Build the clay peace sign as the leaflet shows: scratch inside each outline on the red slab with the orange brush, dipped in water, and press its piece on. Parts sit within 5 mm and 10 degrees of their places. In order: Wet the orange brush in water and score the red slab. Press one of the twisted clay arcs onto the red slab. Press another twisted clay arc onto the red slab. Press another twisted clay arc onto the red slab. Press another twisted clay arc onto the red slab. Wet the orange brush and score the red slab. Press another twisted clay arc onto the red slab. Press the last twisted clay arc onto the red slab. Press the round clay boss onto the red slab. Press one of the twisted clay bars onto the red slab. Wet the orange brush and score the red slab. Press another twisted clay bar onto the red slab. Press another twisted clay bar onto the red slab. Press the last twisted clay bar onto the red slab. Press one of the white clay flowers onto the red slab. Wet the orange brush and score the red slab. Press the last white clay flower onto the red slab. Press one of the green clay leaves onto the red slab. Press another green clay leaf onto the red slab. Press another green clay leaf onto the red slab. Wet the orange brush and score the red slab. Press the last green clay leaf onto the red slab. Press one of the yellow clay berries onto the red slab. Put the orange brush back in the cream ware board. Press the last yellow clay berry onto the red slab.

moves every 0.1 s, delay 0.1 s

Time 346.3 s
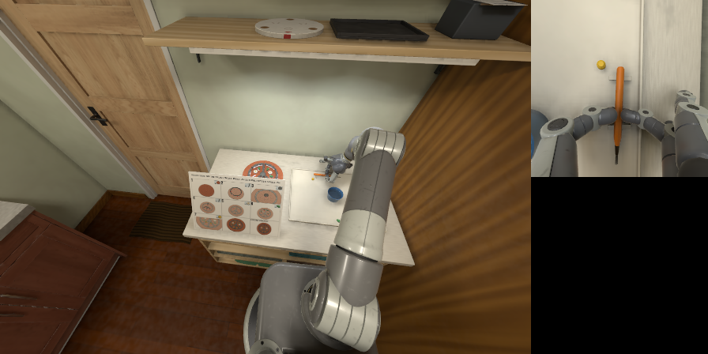C551 R591706421473595516516488598005t500484658i530602674m500512660r470594676e574582339

Rt500496501m500503501
R500502499t500495501m500505501
Rt500493500i500511493m500508500r500514493
Rt500496499i500512492r500520489
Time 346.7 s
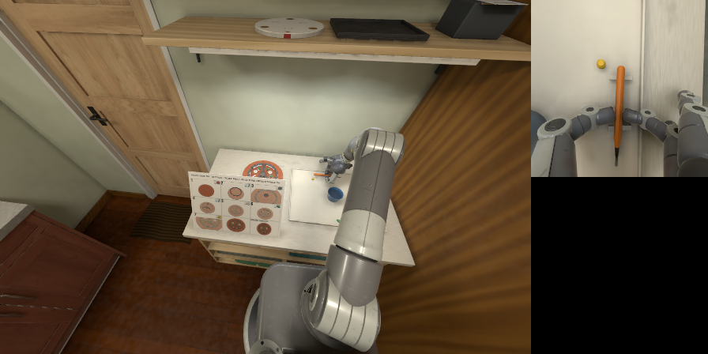C551 R591707421473595516516489598014t500480659i530604673m500517661r470596675e574582339

Rt500498499m500503499r500517490
Ri500511491r500518488
Rt500501500i500510492m500499500
Ri500509492r500510493
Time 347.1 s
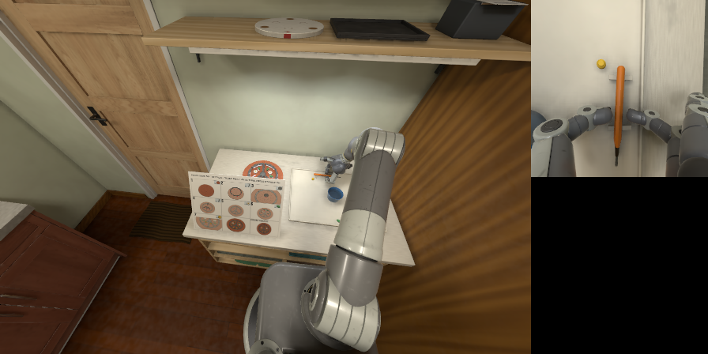C551 R591707421473595516516489598020t500477658i530617664m500520660r470620661e574582339

Ri500509492r500504496
Ri500505496
Ri500505496r500503497
Rr500503497
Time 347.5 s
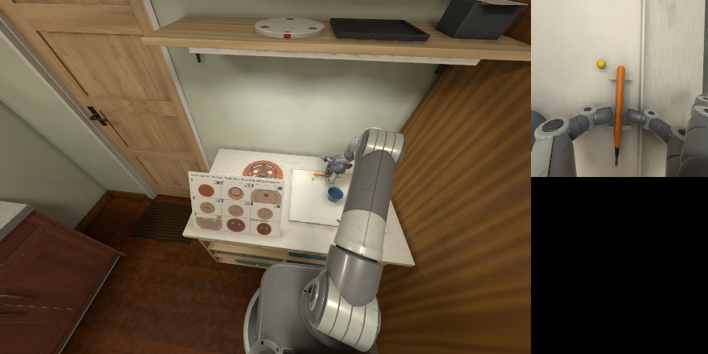C551 R591707421473595516516489598019t500478658i530624658m500520660r470620661e574582339

Rr500503497
R500499500r500503497
R500494500r500503497
R500487500m500499500r500505495
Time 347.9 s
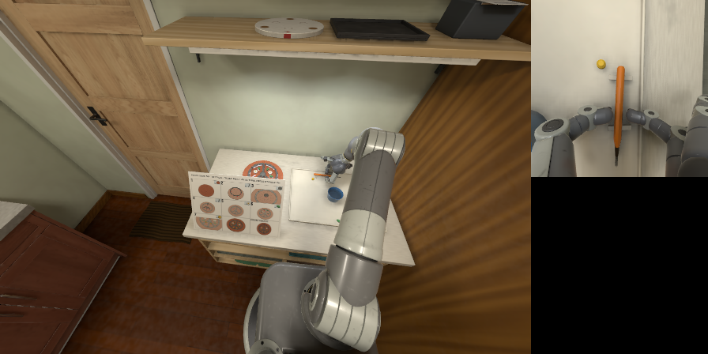C551 R591706421472595516516489598019t500478658i530623658m500520660r470619662e574581339

R499477498500503500500r500505496
R499472494500507500500
R500477488500516499500e484470489
R499488482499525498500r500504496
